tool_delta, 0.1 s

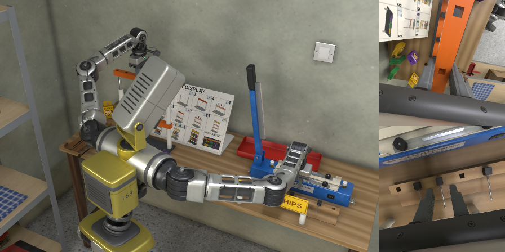R 436 1177 1388, 12 97 23, 90 0 -45, 29. L -226 922 1842, -1 100 0, -47 0 -88, 25. Base. Camera 1294, 0 54 84, 100 0 0

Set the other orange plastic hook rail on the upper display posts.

R500500500 L501488510501500500475 B500500500
